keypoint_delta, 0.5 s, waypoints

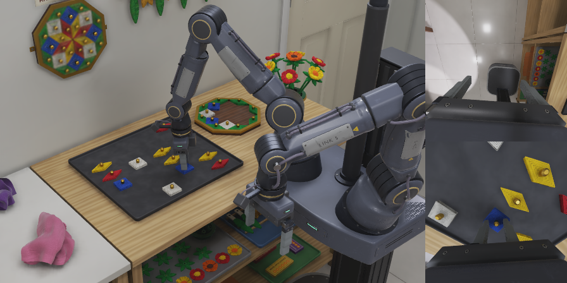R -92 1157 1618, 6 100 -1, 8 0 100, 31. L 126 910 993, 0 100 0, -59 0 81, 110. Base. Camera 1189, 0 55 83, 100 0 0

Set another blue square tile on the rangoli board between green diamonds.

R500500500502500523498500477 L500500500500500500500500500 B500500500
